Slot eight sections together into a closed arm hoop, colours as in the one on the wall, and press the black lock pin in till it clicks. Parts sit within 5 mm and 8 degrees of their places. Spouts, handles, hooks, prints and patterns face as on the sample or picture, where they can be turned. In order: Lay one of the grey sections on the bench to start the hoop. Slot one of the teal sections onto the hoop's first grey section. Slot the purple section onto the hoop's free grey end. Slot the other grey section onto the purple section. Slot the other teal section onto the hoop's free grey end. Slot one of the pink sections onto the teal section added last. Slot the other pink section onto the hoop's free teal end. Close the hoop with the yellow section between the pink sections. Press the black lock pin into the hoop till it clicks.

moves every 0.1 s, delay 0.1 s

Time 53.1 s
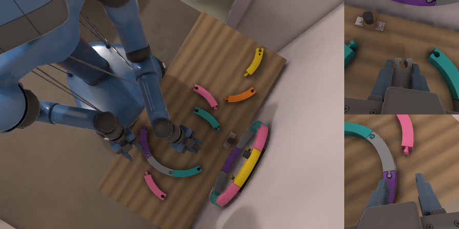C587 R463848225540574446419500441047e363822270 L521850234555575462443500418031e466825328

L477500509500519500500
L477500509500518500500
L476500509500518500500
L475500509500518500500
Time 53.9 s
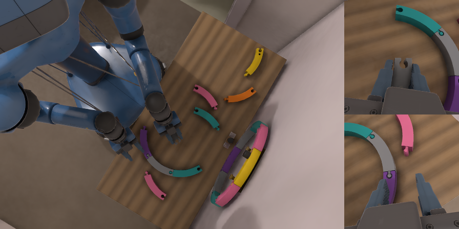C587 R463848225540574446419500441047e363822270 L500850242526574438408500462031e459827349

L475500510500518500500
L475500510500518500500
L475499510500518500500
L475500511500519500500
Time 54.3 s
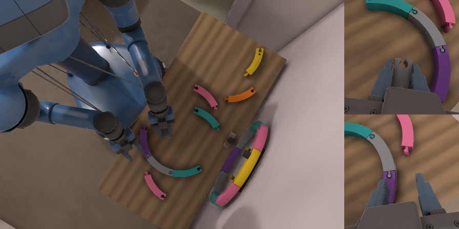C587 R463848225540574446419500441047e363822270 L490850246510574434401500485031e456827356

L475500511500519500500
L475500511501518500500
L475500511501518500500
L475502512500518501500
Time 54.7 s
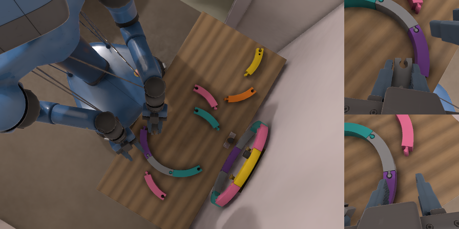C587 R463848225539574446419500441047e363822270 L479850250492575434401500513031e454827361

L477504511500517501500
L483509508500513500500
L490513505500508500500
L495509503500504500500
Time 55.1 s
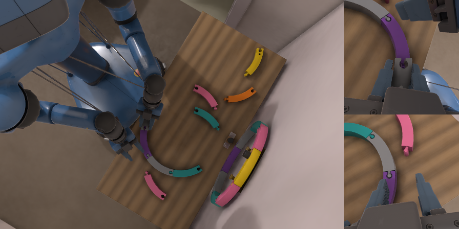C587 R463848225540574446419500441047e363822270 L471855254478574437406500533031e453826363

hold
hold
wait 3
L500499499
hold
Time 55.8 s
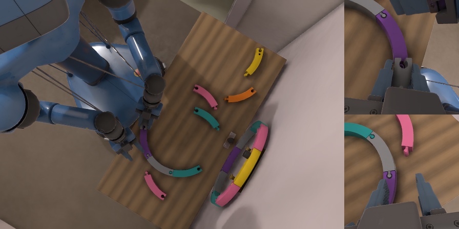C587 R463848225540574446419500441047e363822270 L471855254477574437406500534031e453826363

hold
hold
L501503501
L501506501
L501508501
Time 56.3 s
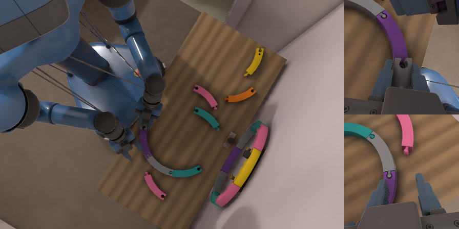C587 R463848225540574446419500441047e363822270 L471856254477574437406500534031e453826363

L500509501
L500511501501500499500
L500515501
L500517501
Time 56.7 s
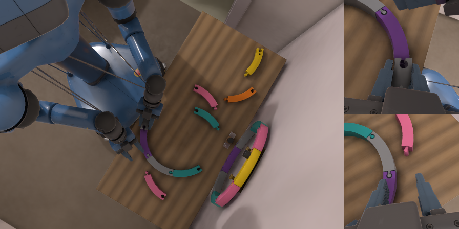C587 R463848225540574446419500441047e363822270 L471859254478573436406501534031e452826364

L500518501504500499500
L500518501505500498500
L500518501
L500514501
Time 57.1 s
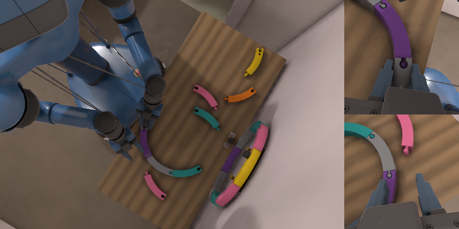C587 R463848225540574446419500441047e363822270 L471863254478575437406501534031e452826364

hold
hold
hold
L500506501502500499500
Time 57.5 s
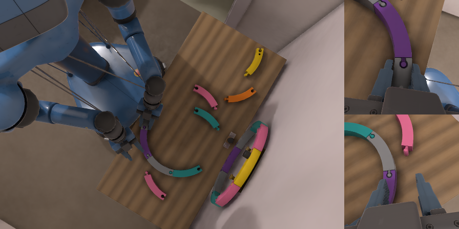C587 R463848225540574446419500441047e363822270 L471863254478574437406501534031e453826364

L500500500501500499500
L500498500
L500498500500500500517
hold
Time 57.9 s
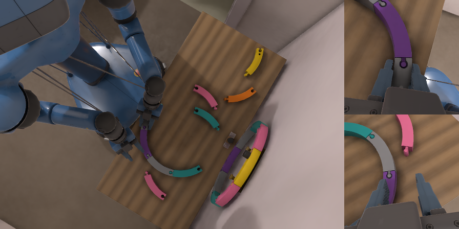C587 R463848225539574446419500441047e363823270 L471863254478575437406501534031e453826364

hold
hold
hold
hold
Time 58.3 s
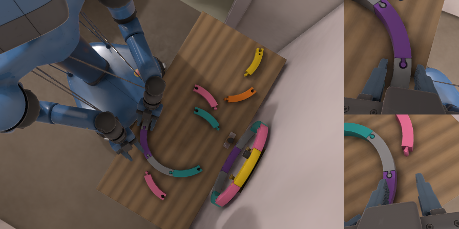C587 R463848225540574446419500441047e363822270 L471862254478575437406501534048e452826364

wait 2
L500498500
L501489501500500499500
L504479503501501497500
L515474510502504491500
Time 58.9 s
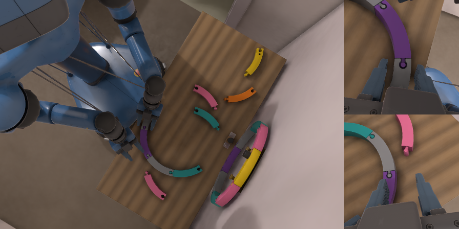C587 R463848225540574446419500441047e363822270 L471859254479575437406502534048e453826364

R501500501 L528473518503508483500
R510500506500498500500 L539483525504512477500
R520500513501496501500 L546495529506514473500
R532501520501493501500 L548500530508515472500
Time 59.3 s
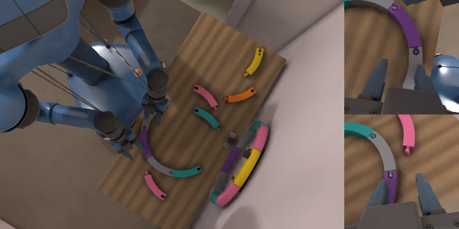C587 R466848227540575447420500439047e367824268 L485850263493582443416525547048e451826363

R541501525501491501500 L549500531509515472500
R545501527501490501500 L549500532510516472500
R546501528501490501500 L548500532511516473500
R546500529501490500500 L548500532513516473500
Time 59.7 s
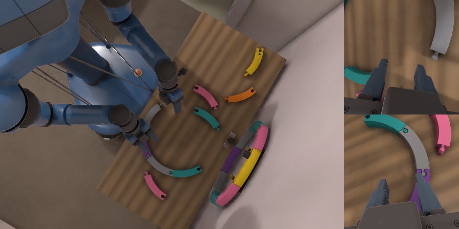C587 R484848238546576454429500429047e383827264 L506850277516587454445547569048e448826362

R545500529500489500500 L548500532515516474500
R545501528500489500500 L549499532516516475500
R546500528500490499500 L549499531517516475500
R546500529500490499500 L549498531518515476500
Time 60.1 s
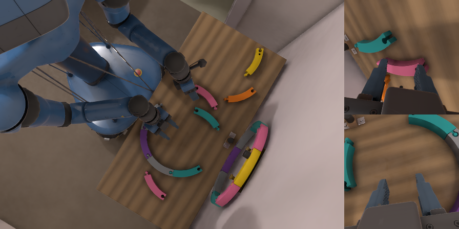C587 R504849250552576461441499419047e400827265 L527849291539585466482543588048e447826360

R545501529500489499500 L548498532519515477500
R544502527500490499500 L547498531520514478500
R540504525500491499500 L544497529520513479500
R530508519500493499500 L535497523516510484500
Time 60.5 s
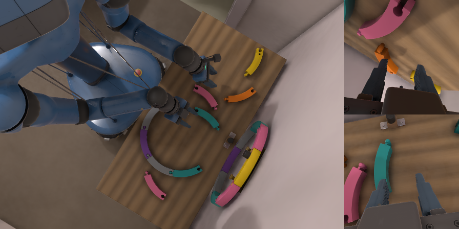C587 R524850263558575469454499411047e415825268 L547848304560577478514517598048e447826357

R518510511500495499500 L524498516511506489500
R508507505 L512499508506503494500
hold
L500500501501500499500
